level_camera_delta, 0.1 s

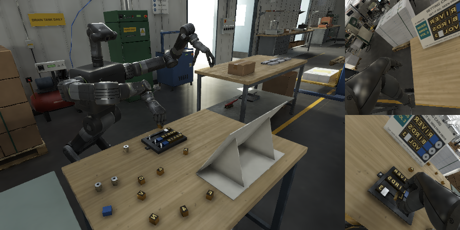R -88 529 1021, -1 100 0, 75 0 -66, 12, tips 15 28 124, 15 63 125, 7 45 62, -10 43 55, -22 42 51. L 172 257 1260, 0 100 0, -88 0 48, 96, tips 15 12 123, 21 -106 124, 4 -106 125, -13 -107 122, -28 -104 102. Base. Camera 612, -2 42 91, 100 4 0

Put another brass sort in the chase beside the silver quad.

R511514511500515500488t501514496i502487496m500500500r500500500l501499500 L500500499
